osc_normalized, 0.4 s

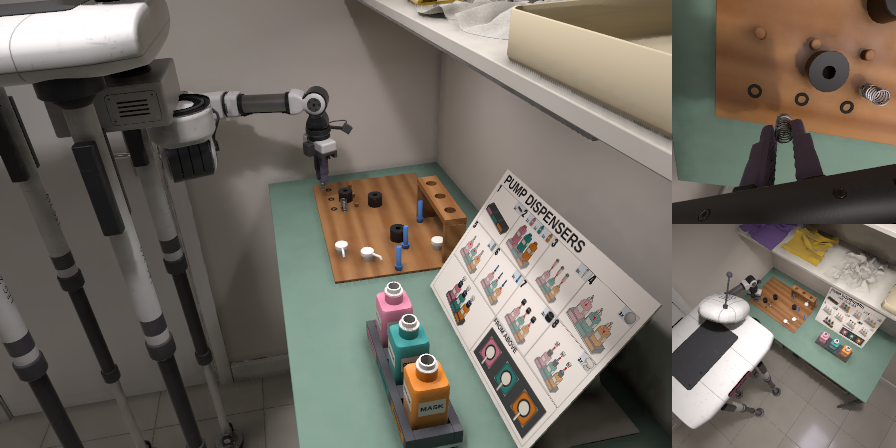R 548 295 75, 0 0 -100, 37 -93 0, 17. Base. Camera 406 -1012 703, 11 85 -52, 98 -17 -6

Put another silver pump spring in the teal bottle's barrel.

[0.035, -0.544, 0.210, 0.000, 0.000, 0.000, 0.82, 0.000, 0.000, 0.000]
